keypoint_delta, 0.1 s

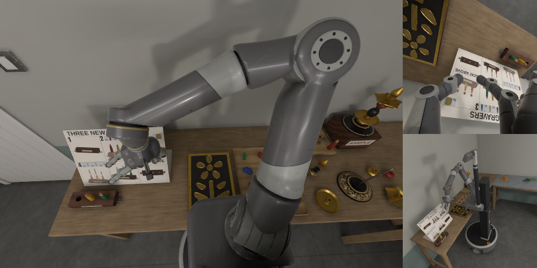R -200 569 279, -13 98 14, -92 -7 -38, 29, tips 0 -27 176, 30 125 157, 0 25 178, -30 125 157. Base. Head -6 54. Camera 833, 0 81 58, 100 0 0

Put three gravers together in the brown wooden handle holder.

R545489515512500497500501503t500500500i500500500m500501500r500500500 B500500500 E500500
